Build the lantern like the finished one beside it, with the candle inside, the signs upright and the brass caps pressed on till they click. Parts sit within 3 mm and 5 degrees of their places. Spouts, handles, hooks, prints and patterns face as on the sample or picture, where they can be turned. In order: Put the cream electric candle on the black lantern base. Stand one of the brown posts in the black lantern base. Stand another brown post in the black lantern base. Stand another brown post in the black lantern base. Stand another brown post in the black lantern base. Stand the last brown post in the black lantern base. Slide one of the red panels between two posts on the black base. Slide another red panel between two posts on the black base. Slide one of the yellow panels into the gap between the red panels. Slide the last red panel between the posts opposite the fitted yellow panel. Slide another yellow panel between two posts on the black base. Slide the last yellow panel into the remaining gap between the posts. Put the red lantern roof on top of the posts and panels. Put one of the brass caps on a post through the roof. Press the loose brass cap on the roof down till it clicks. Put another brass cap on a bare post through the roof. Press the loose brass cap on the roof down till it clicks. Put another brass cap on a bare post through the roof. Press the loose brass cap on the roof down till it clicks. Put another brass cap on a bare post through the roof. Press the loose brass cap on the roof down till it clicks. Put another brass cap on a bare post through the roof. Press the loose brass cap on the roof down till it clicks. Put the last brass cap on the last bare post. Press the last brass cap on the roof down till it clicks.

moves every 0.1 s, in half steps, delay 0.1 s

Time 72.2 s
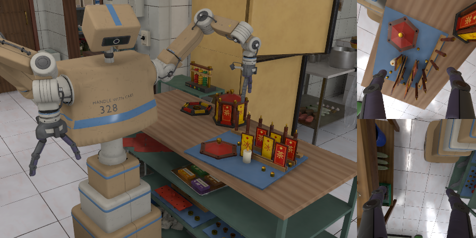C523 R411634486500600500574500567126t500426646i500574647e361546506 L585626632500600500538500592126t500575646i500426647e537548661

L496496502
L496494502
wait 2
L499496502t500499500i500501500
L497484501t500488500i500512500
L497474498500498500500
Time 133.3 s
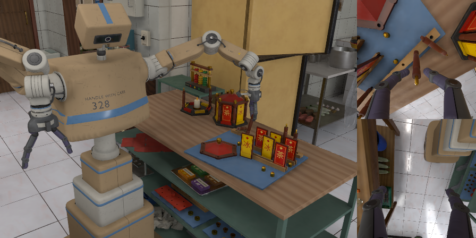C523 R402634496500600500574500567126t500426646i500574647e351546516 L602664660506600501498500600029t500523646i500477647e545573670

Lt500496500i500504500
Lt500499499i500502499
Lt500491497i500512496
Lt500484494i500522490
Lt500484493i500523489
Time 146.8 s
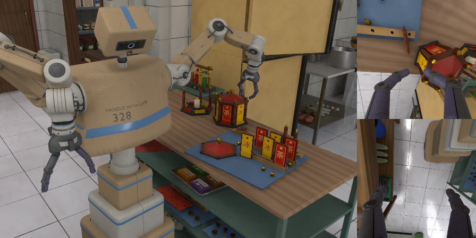C523 R428634465500600500574500567126t500426646i500574647e377546485 L597646684493597523422480560029t500523646i500477646e550559663

L499598497
L497602501
L498598499
L498576499
L496548499
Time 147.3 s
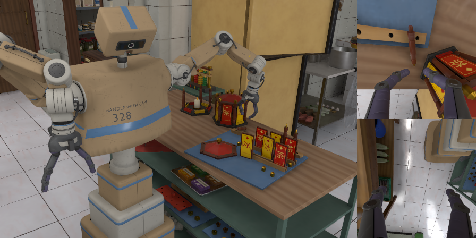C523 R428634465500600500574500567126t500426646i500574647e377546485 L598673682492597522422480559029t500523646i500477646e557575667

L496520499
L497502501500500500500
hold
hold
hold
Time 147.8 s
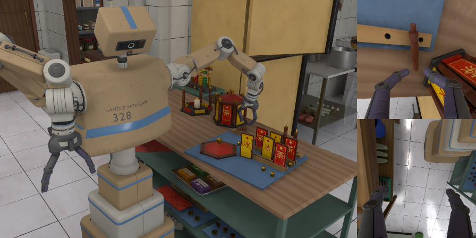C523 R428634465500600500574500567126t500426646i500574647e377546485 L598680682492597522422480559029t500523646i500477646e559579668

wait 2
L498512503
L498528506
L497536508
L496536509501502498500
L496528509
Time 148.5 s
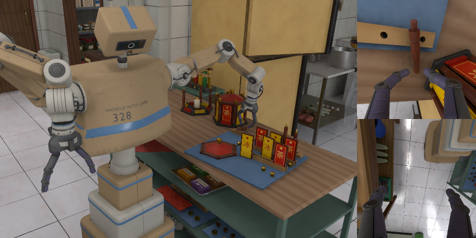C523 R428634465500600500574500567126t500426646i500574647e377546485 L598685683492597522422480559029t500523646i500477646e560583668

L497520505
L496510502
hold
hold
Li500499501
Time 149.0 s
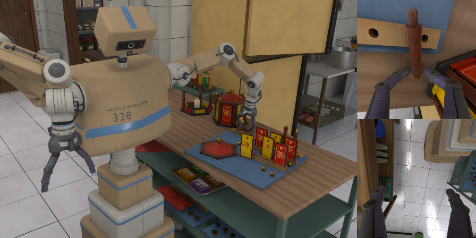C523 R427634465500600500574500567126t500426646i500574647e377546485 L598690684493597522422481560029t500523646i500478646e561587669

hold
hold
Li500498501
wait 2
Lt500490501i500509501
Lt500498500i500503500
Lt500494498i500509497
L496498502t500491496i500514495
Lt500490497
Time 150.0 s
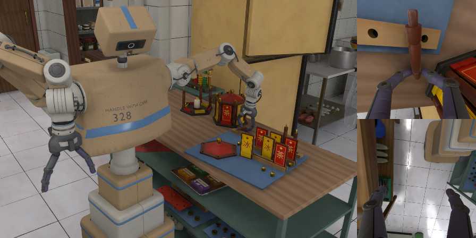C523 R428634465500600500574500567126t500426646i500574647e377546485 L598691684493597522422481560017t500518645i500484645e561587669

hold
hold
hold
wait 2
L498482499t500495498i500508497
L498468499t500496499i500506499
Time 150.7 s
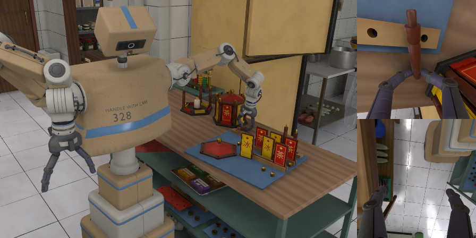C523 R428634465500600500574500567126t500426646i500574647e377546485 L598690684493597523422480560013t500516645i500486645e561587669

L498458499t500497499i500504499
L498452499t500498499
L498448496498498499500i500503499
L496444495497498498500
L494442491496498495500t500498500i500502499
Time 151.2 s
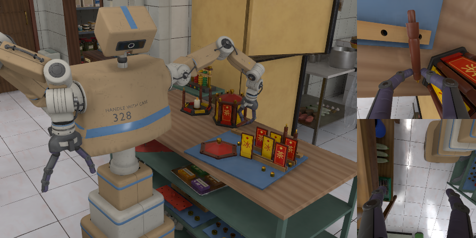C523 R428634465500600500574500567126t500426646i500574647e377546485 L598679683493597522422481559014t500517645i500486646e558579668

L491446489496498495500
L485452483494498494500t500499500
L479456474492496490500
L473462468492494487500t500498499
L472468467492494487500e456466516
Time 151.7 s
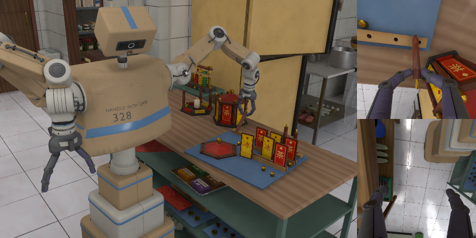C523 R428634465500600500574500567126t500426646i500574647e378546485 L595666678501599517419490558015t500517646i500485646e550568671

L473468468491494489500e459468511
L479464474493496493500e464474507
L488460485495498497500
L496462495
L497478501
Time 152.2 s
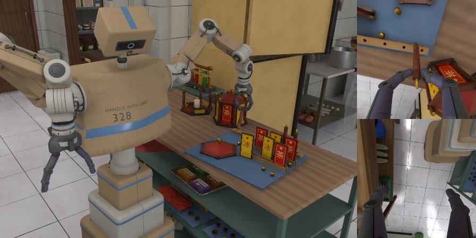C523 R427634465500600500574500567126t500426646i500574647e378546485 L591657671508599512416500555015t500516646i500485646e539560674

hold
L497496501
hold
hold
hold
Lt500496499i500507498
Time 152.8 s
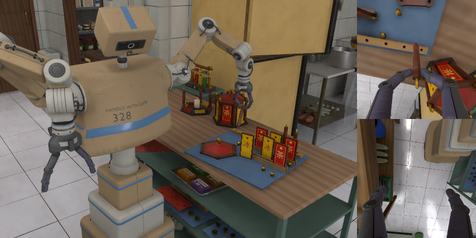C523 R428634465500600500574500567126t500426646i500574647e378546485 L591656672507599511416500555015t500516646i500485646e538559673

Lt500492498i500512496
Lt500492497
Lt500492497
Lt500492497i500512495
hold
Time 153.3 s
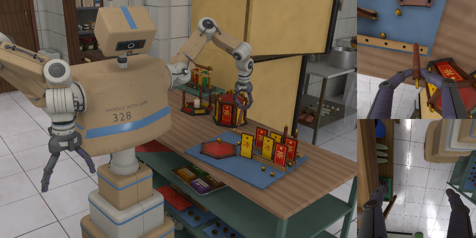C523 R428634465500600500574500567126t500426646i500574647e378546485 L591656672507599511416500555013t500516646i500486646e539559673

hold
L497480501t500489496i500517493
L497460501t500488495i500518492
L496434502
L494414506501498498500
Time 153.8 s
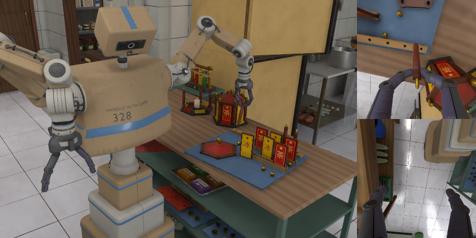C523 R428634465500600500574500567126t500426646i500574647e378546485 L591650672507599511417500555012t500515646i500487646e537557673

L490410515503492499500e472472491
L485422526503486499500
L479438539504480501500
L474452550507474500500
L469466561508468498500
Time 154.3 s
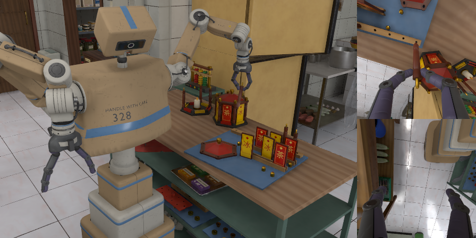C523 R427634465500600500574500567126t500426646i500574647e378546485 L587631678506599515411499545012t500515645i500487646e530549670

L465476568508466498500
L464480572511464498500
L465480570511464498500
L462480568510464499500
L460482567512464501500
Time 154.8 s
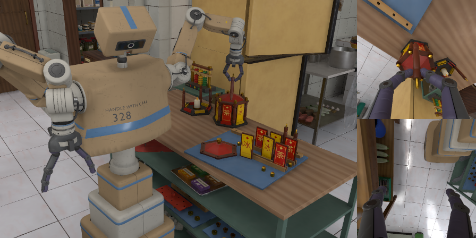C523 R427634465500600500574500567126t500426646i500574647e378546485 L578625697502597525401498513012t500515645i500487646e524547670

L457482565512464501500
L455482564512464501500
L452480562511464502500
L450480558511464502500
L449482555511464502500e508496491
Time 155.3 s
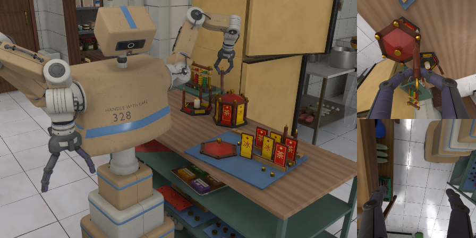C523 R427634465500600500574500567126t500426646i500574647e378546485 L566620714491594532402497479012t500515645i500487646e524547670

L445482554509462504500e514494486
L442480550509464504500e518492483
L441482549509464504500e520494484
L436480549508464506500e524498485
L435480548508464506500e526506493
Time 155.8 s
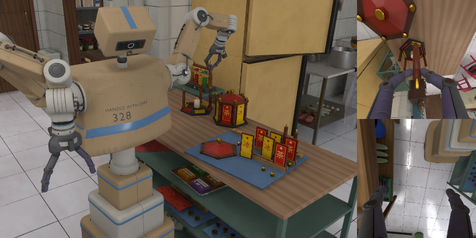C523 R428634465500600500574500567126t500426646i500574647e378546485 L551616728476591534415497447012t500515645i500487646e527546667

L435482548510464507500
L436486546510464507500
L442498540508468506500e524524514
L450512536507472504500
L461530527505480503500
